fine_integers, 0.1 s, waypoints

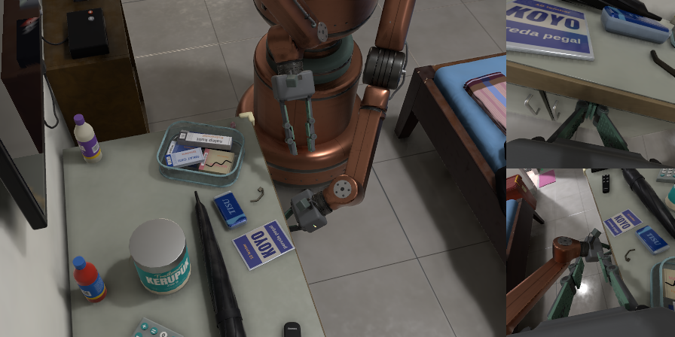R 561 79 657, 59 33 -73, 49 -87 0, 35. L 719 17 424, 42 -74 -53, -87 -49 0, 0. Camera 1428 178 1700, -58 -15 -80, -26 97 0
56122,7867,65664,-26767,-7044,-10493,3470,71852,1737,42441,20641,-12031,11474,0

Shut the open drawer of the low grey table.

56073,7850,65721,-26821,-7046,-10385,3470,70375,3392,42441,20671,-11968,11455,4000
